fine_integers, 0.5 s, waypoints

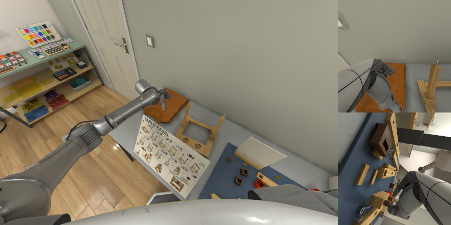R 40 -618 81, 90 1 -44, -1 100 0, 14, tips 15 29 134, 17 71 135, 7 47 80, -11 44 71. L 692 -57 214, -19 -36 -91, -95 30 8, 104, tips 9 10 133, 25 -112 135, 6 -113 135, -11 -113 131. Base. Camera 128 -11 825, 62 -6 -78, -11 -99 0
4001,-61769,8055,-127,20270,31,1375,1504,2916,13411,1653,7121,13516,694,4700,8007,-1069,4397,7096,69155,-5668,21435,16424,-22044,2584,10370,877,992,13309,2489,-11245,13485,650,-11259,13531,-1135,-11318,13131,0,0,0

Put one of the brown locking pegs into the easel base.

6991,-61831,6635,-130,20271,34,1365,1476,2899,13411,1626,7164,13520,688,4695,8034,-1068,4412,7109,69184,-5693,21424,16425,-22046,2585,10370,877,991,13309,2492,-11246,13485,651,-11256,13531,-1136,-11318,13131,12,13,4
